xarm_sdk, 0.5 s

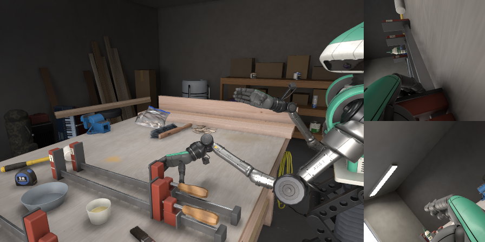R 415 47 334, 29 96 6, 89 -29 35, 96, tips 15 -12 123, 21 106 124, 4 106 125, -13 107 122, -28 104 102. L 607 402 51, -4 81 -58, -100 -6 -3, 92, tips 15 12 122, 21 -95 125, 4 -96 125, -12 -97 122, -28 -113 96. Camera 153 1049 510, 49 -83 -27, -86 -50 -2
right.set_servo_cartesian([414.5, 46.9, 334.4, 80.7, -68.9, 171.9])
right.set_gripper_position(850)
right.move_thumb(15.0, -12.0, 123.1)
right.move_index(21.1, 105.6, 124.2)
right.move_middle(3.9, 106.3, 125.3)
right.move_ring(-12.5, 106.7, 121.6)
right.move_little(-28.1, 104.4, 102.2)
left.set_servo_cartesian([607.4, 402.2, 50.6, -177.4, 54.2, -84.3])
left.set_gripper_position(818)
left.move_thumb(15.0, 11.9, 122.1)
left.move_index(20.7, -94.8, 125.5)
left.move_middle(4.0, -96.3, 125.5)
left.move_ring(-12.5, -97.3, 122.0)
left.move_little(-27.8, -112.6, 96.2)

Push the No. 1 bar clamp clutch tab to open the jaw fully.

right.set_servo_cartesian([414.1, 47.2, 334.5, 80.8, -68.9, 171.8])
left.set_servo_cartesian([587.6, 402.9, 44.8, -187.3, 54.4, -92.6])
left.set_gripper_position(686)
left.move_thumb(15.0, -22.9, 124.8)
left.move_index(20.8, -69.8, 125.2)
left.move_middle(4.0, -84.3, 125.5)
left.move_ring(-12.3, -91.4, 122.8)
left.move_little(-27.8, -104.2, 102.4)
